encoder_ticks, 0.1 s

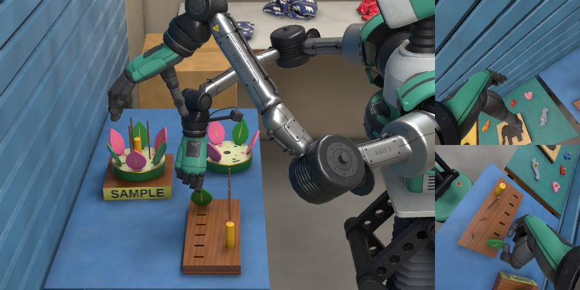R joints 79 39 -90 85 86 -70 -39, 497 -146 923, 0 -42 -91, 9 90 -42, 7, tips 17 31 107, 18 63 108, 6 43 74, -9 40 66, -21 39 60. L joints 91 41 -44 86 59 -104 30, 556 247 1306, 1 0 -100, -100 0 -1, 96, tips 15 12 123, 21 -106 124, 4 -106 125, -13 -107 122, -28 -104 102. Torso joints 335. Base. Camera 396 1381 1831, 3 -88 -47, -100 -3 -1
2948,2487,1026,3020,3030,1252,1599,7,17,31,107,18,63,108,6,43,74,-9,40,66,-21,39,60,3079,2516,1551,3031,2725,864,2384,96,15,12,123,21,-106,124,4,-106,125,-13,-107,122,-28,-104,102,335,0,0,2048

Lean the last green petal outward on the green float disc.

2936,2477,1023,3008,3023,1263,1593,7,17,31,106,18,63,108,6,44,74,-10,40,66,-21,39,60,3079,2516,1551,3032,2725,864,2384,96,15,12,123,21,-106,124,4,-106,125,-13,-107,122,-28,-104,102,335,0,0,2048
